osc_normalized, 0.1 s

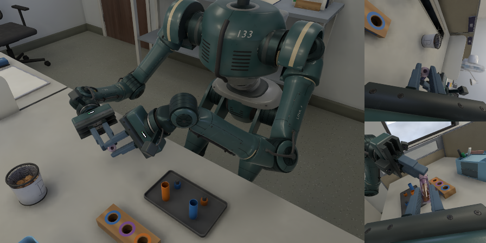R 555 -87 890, 34 93 -12, 93 -35 -13, 19. L 575 -40 913, 48 -68 -56, 7 -60 80, 19. Base. Camera 866 394 1377, -63 -48 -61, -60 80 0

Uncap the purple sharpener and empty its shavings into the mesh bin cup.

[-0.006, -0.013, -0.012, 0.000, 0.000, 0.000, 1.00, 0.001, 0.008, 0.005, 0.000, 0.000, 0.000, 1.00, 0.000, 0.000, 0.000]
